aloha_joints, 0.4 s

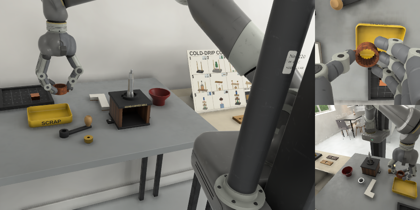R joints -39 47 22 63 -41 86 -71, 496 537 131, -2 1 -100, -25 97 2, 40, tips 0 -34 176, 30 20 177, 0 30 179, -30 20 177. Torso joints 668. Camera -400 409 491, 88 -21 -43, -19 -98 9
[-0.677, 0.828, 0.385, 1.093, -0.711, 1.506, -1.231, 0.26, 0.000, -0.034, 0.176, 0.030, 0.020, 0.177, 0.000, 0.030, 0.179, -0.030, 0.020, 0.177, 0.668]

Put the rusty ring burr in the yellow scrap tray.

[-0.739, 0.936, 0.371, 0.950, -0.732, 1.525, -1.222, 0.17, 0.000, -0.026, 0.174, 0.030, 0.020, 0.177, 0.000, 0.018, 0.176, -0.030, 0.019, 0.177, 0.668]
